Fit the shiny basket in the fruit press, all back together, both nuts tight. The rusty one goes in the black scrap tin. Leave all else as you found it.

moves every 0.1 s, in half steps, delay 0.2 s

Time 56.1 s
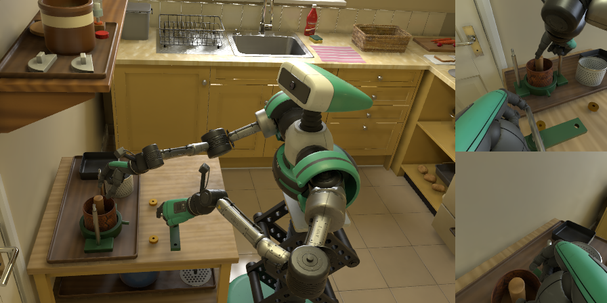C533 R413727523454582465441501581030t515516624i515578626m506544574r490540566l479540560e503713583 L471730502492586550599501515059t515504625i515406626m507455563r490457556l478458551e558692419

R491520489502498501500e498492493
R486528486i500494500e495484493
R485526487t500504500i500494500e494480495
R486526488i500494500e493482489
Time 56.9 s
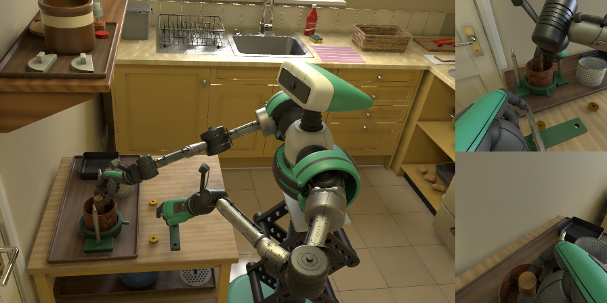C533 R409735519454582466440500580017t515523624i515567625m506544574r490540566l479540560e502708580 L471730502492586550599501515059t515504625i515406626m507455563r490457556l478458551e558692419

Rt500502500i500495499
Rt500508498i501487497m500500498r500500498l500500498
R499496502t501514496i502481494m500500497r500500497
R500474500t501516495i503482494m500500497l501500497e490480505
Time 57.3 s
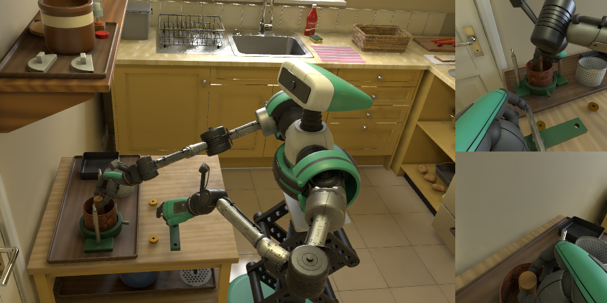C533 R409735519454582466440500580015t515525624i515566626m506544574r490540565l479540559e502708580 L471730502492586550599501515059t515504625i515406626m507455563r490457556l478458551e558692419

R500448500t502518495i503482494m500500497r500500497e482458511
R502418501i503483495m500500497r500500497l501501498e480444512
R506404502m500500497l500500498e485446505
R513400506m500500497r500500497l500500498e489458509
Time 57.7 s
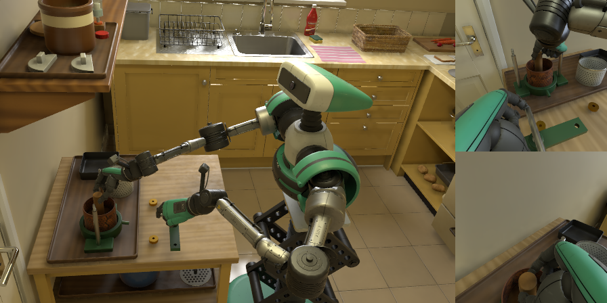C533 R409727519454582466440500580014t515525624i515564625m506544569r490540562l479540556e499702581 L471730502492586550599501515059t515504625i515406626m507455563r490457556l478458551e558692419

R527408515500498500500e489474525
R558444531500494500500m500500497r500501497l500501498e491508560
R585480551500490500500e498538592
R587504577500490500500m500500497r500501498l500501498e506550613
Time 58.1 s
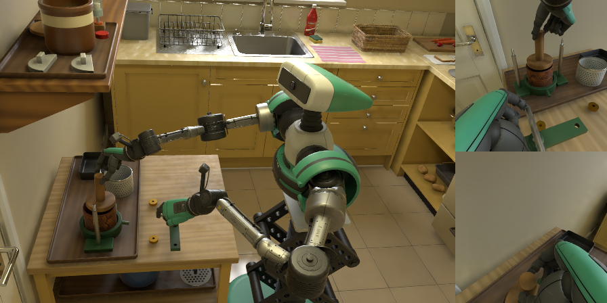C533 R414709522454582465439499579014t515525624i516564625m506544566r490540559l479540554e497697587 L471730502492586550599501515059t515504625i515406626m507455563r490457556l478458551e558692419

R572508595501490498500e514544617
R537510608501488498500e521532617
R505508615501488498500m500501499r499501499l500501499e528520613
R478508615500490497500e531510600
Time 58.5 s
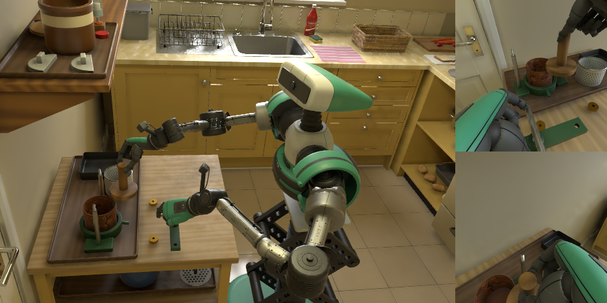C533 R428710539457582462433499574014t515525624i516564625m506544563r490541557l478541552e499705610 L471730502492586550599501514059t515504625i515406626m507455563r490457556l478458551e558692419

R463508608498490499500e532512580
R451508598500490500500e529510561
R445510590500490500500
R448510574500494500500
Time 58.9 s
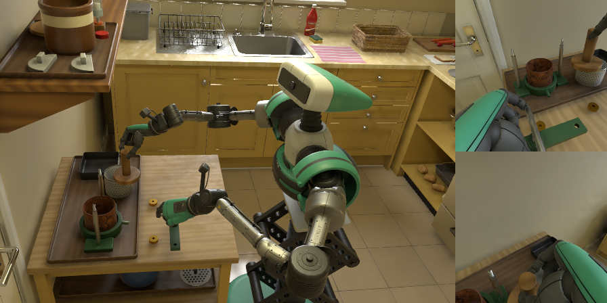C533 R422712561460582459428500569014t515525624i516564625m506545563r490542556l478542551e505708627 L471730502492586550599501515059t515504625i515406626m507455563r490457556l478458551e558692418

R458506556500496500500
R477502530
R492498512
hold
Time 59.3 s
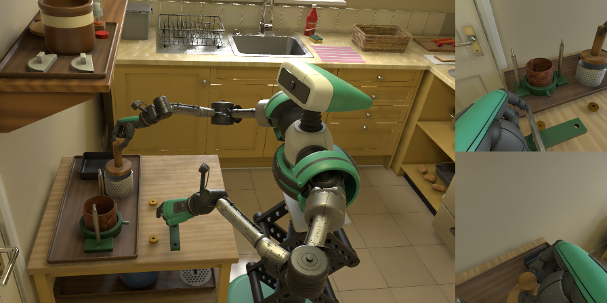C533 R413714572462582457425500566014t515525624i516564625m506545563r490542556l478542551e508707631 L471730502492586550599501515059t515504625i515406626m507455563r490457556l478458551e558692418

hold
hold
hold
hold
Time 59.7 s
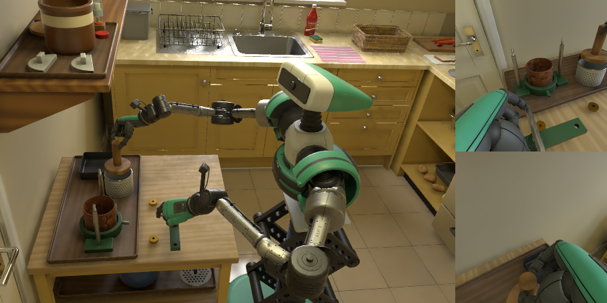C533 R413714573462582457425500566014t515525624i516564625m506545563r490542556l478542551e508707631 L471730502492586550599501515059t515504625i515406626m507455563r490457556l478458551e558692419

R503498500
R504498498
R503498500
R502498501500498500500
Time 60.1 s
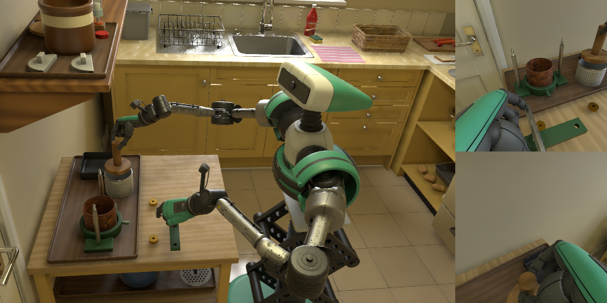C533 R413714572462582457425500566014t515525624i516564625m506545563r490542556l478542551e508707631 L471730502492586550599501515059t515504625i515406626m507455563r490457556l478458551e558692418

hold
hold
R497512503
R493526505
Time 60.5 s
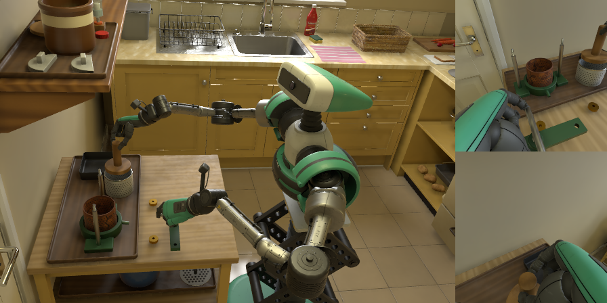C533 R413714572462582457425500566014t515525624i516564625m506545563r490542556l478542551e508708632 L471730502492586550599501515059t515504625i515406626m507455563r490457556l478458551e558692419

R495532503
R499526502t503518495r500501500
R502528501
R502534501
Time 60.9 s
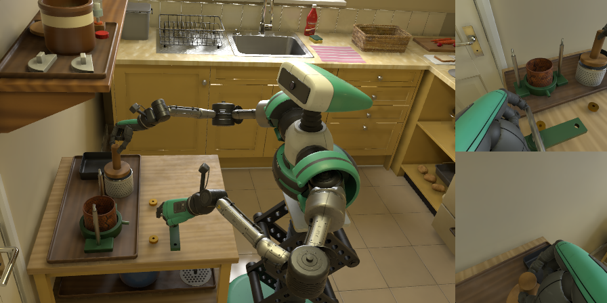C533 R412720573462582457425500566014t515525624i516564626m506545563r490542556l478542551e509710632 L471730502492586550599501515059t515504625i515406626m507455563r490457556l478458551e558692419

R502548501e510514506
R500560500e513516506
R500566500e513520503
R501564498e513522500
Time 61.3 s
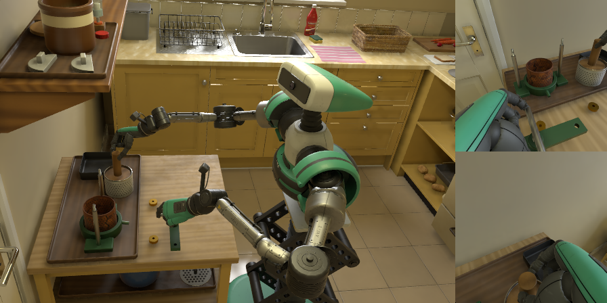C533 R412729573462582457425500566014t516525624i516564626m506545563r490543556l478542551e511713633 L471730502492586550599501515059t515504625i515406626m507455563r490457556l478458551e558692419

R503550500e510518501
R502530501
R502516501
hold
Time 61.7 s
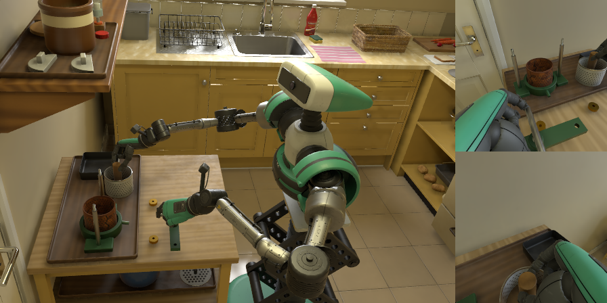C533 R412740573462582457425500566014t516525624i516564626m506545563r490543556l478542551e513716633 L471730502492586550599501515059t515504625i515406626m507455563r490457556l478458551e558692419

hold
hold
Rt501509498i501491497
R500496500t501500500i500499500
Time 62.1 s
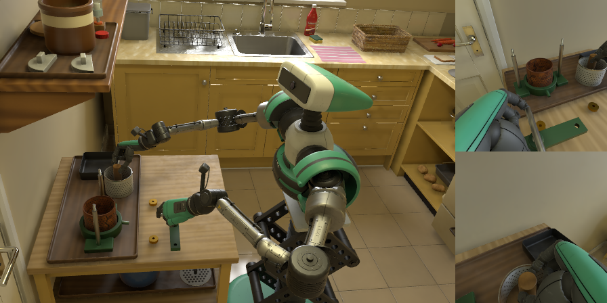C533 R412741573462582457425500566014t516525624i516564626m506545563r490543556l478542551e513716633 L471730502492586550599501515059t515504625i515406626m507455563r490457556l478458551e558692419

R500494500t500499500i500501500
R502490501t500499500i500502500
R503472503t500499500i500502500 Lt502465501i503538497
R506450502502500501500t500498500i500502500
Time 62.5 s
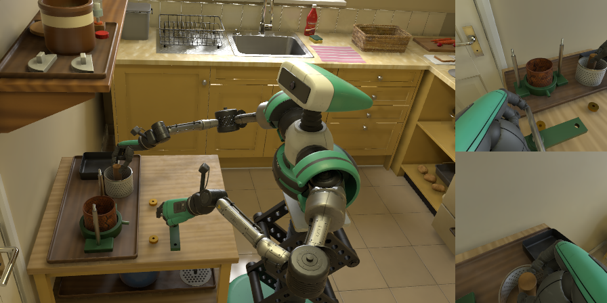C533 R412740573462582457425500566017t516523624i515566626m506545563r490543556l478542551e513716633 L471730502492586550599501515059t515504625i515406626m507455563r490457556l478458551e558692419

R505426491507492501500t500491500i500510500m500499504r500499502l501498502
R502414476513484500500t500487500i500515500m500499506r500498506l500499503
R498416462518476500500t500483500i500518500m500500506r500499505l501498505e467456480
R496430452524474499500t500483500i500517500m500500506l500499504
